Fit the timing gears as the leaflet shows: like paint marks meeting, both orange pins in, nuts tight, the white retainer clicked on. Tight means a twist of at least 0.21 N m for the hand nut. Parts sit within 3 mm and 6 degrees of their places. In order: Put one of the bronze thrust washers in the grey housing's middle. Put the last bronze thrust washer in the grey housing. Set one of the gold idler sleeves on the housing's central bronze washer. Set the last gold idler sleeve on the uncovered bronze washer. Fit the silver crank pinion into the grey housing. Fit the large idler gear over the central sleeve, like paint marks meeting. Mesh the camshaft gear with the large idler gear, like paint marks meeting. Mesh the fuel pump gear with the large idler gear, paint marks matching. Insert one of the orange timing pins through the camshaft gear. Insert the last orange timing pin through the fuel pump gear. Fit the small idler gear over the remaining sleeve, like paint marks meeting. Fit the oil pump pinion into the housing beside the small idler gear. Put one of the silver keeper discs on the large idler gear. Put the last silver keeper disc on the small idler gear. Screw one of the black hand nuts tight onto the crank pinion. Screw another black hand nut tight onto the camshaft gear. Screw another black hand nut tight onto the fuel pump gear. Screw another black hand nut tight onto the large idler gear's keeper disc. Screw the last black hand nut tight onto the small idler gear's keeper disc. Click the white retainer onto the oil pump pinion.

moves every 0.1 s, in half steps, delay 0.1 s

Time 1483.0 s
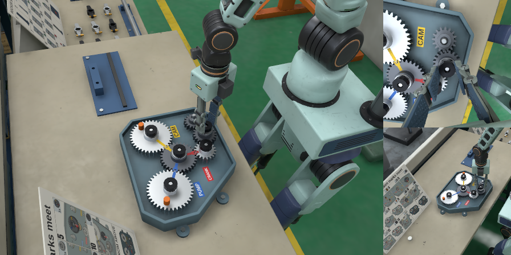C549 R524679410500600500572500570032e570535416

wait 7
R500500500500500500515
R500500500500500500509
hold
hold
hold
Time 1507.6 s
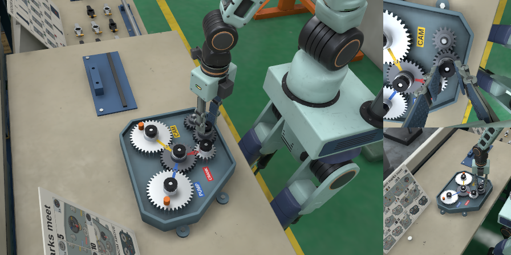C549 R524679410500600500572500570035e570535416

hold
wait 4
R500500500500500500478
hold
hold
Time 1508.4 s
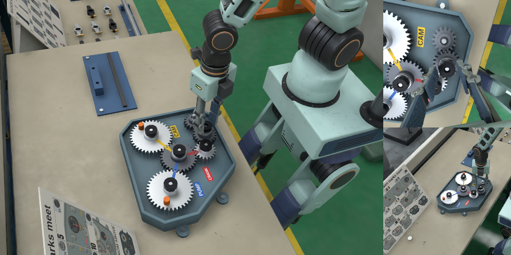C549 R524679410500600500572500570038e570535416

hold
hold
hold
hold
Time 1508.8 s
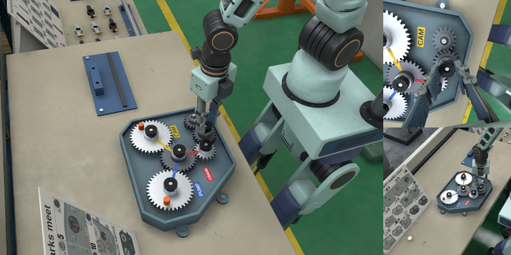C549 R524679410500600500572500570031e570535416

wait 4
R500500500500500500515
R500500500500500500509
hold
hold
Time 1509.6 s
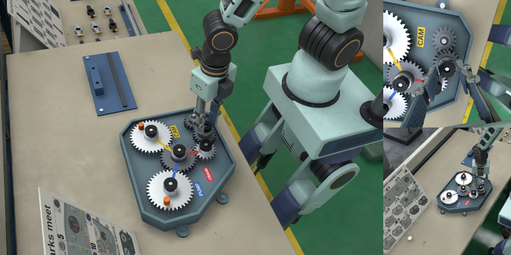C549 R524679410500600500572500570041e570535416

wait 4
R500500500500500500478
hold
hold
hold
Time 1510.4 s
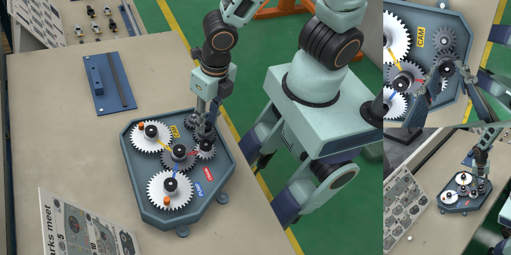C549 R524679410500600500572500570032e570535416

hold
hold
hold
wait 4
R500500500500500500514
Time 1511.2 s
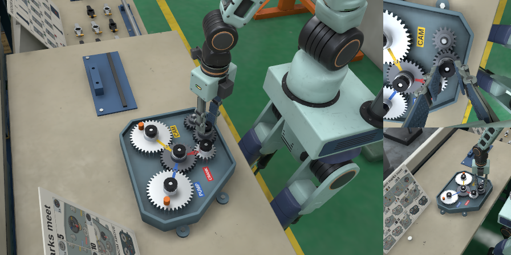C549 R524679410500600500572500570031e570535416

R500500500500500500509
hold
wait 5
R500500500500500500478
hold
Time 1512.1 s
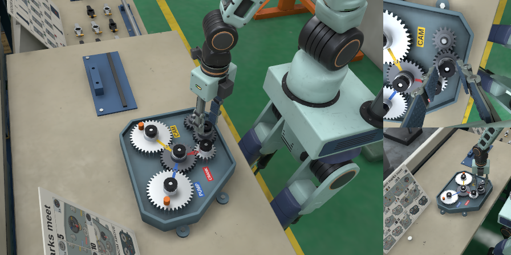C549 R524679410500600500572500570041e570535416

hold
hold
hold
hold
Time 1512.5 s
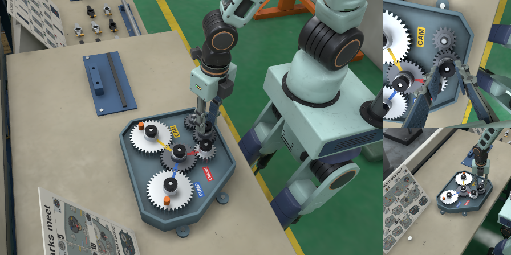C549 R524679410500600500572500570032e570535416

hold
hold
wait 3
R500500500500500500514
R500500500500500500509
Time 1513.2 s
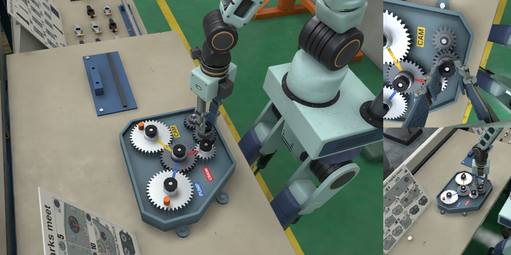C549 R524679410500600500572500570032e570535416

hold
hold
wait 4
R500500500500500500478
hold
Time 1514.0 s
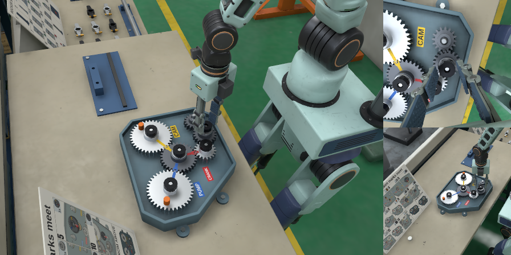C549 R524679410500600500572500570040e570535416

hold
hold
hold
hold
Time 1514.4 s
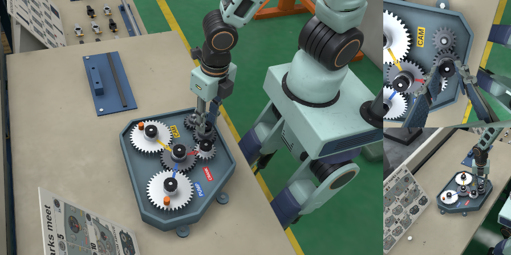C549 R524679410500600500572500570032e570535416

hold
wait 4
R500500500500500500514
R500500500500500500509
hold
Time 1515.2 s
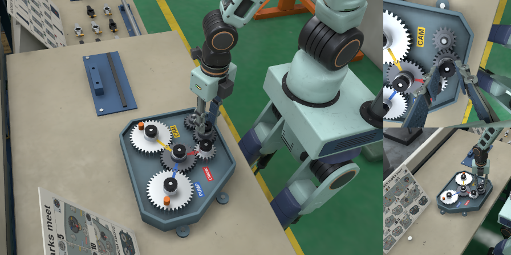C549 R524679410500600500572500570038e570535416

hold
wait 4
R500500500500500500478
hold
hold
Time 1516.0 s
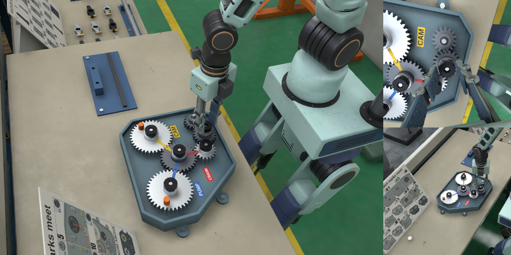C549 R524679410500600500572500570033e570535416

hold
hold
hold
hold
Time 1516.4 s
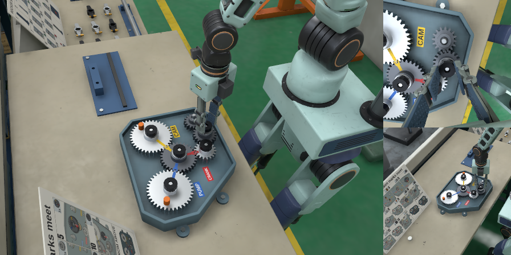C549 R524679410500600500572500570031e570535416

hold
hold
hold
hold
R500500500500500500514
R500500500500500500509
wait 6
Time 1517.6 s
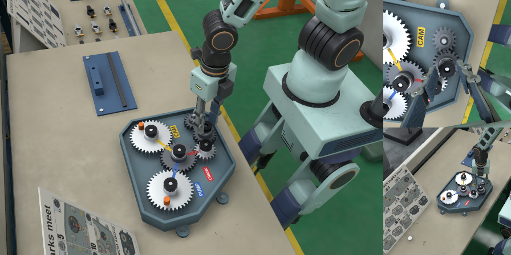C549 R524679410500600500572500570041e570535416

hold
hold
hold
hold
R500500500500500500478
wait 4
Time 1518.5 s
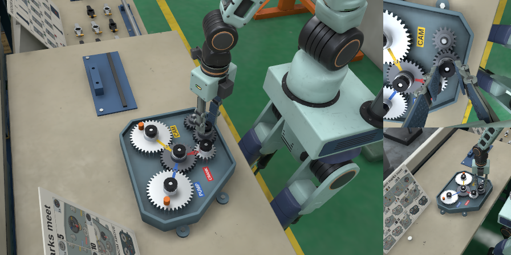C549 R524679410500600500572500570032e570535416

hold
hold
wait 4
R500500500500500500515
R500500500500500500509
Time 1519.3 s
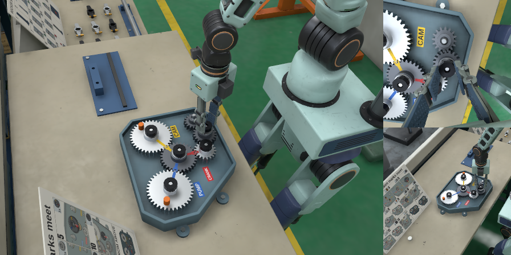C549 R524679410500600500572500570031e570535416

hold
hold
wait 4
R500500500500500500478
hold
